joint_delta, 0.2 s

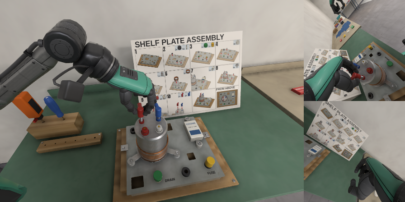R joints 48 76 -1 118 90 -94 12, 427 -332 337, 1 0 -100, 94 34 1, 10, tips 18 29 107, 17 65 108, 6 44 74, -10 40 66, -22 39 59. L joints 57 63 -30 136 89 -81 -4, 375 134 235, 11 5 -99, -40 91 0, 11, tips 15 -32 124, 24 -59 125, 6 -57 125, -10 -43 56, -22 -42 51. Torso joints 234. Base. Head 16 34. Camera 144 24 493, 71 23 -66, 27 -96 -4

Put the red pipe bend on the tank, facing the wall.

R501500499500500500500501t500500500i500499500m500500500r500500500l501501499 L494490502466539494494489t500494498i499505498m500502499r500500500l501500501 B500500500 E500500
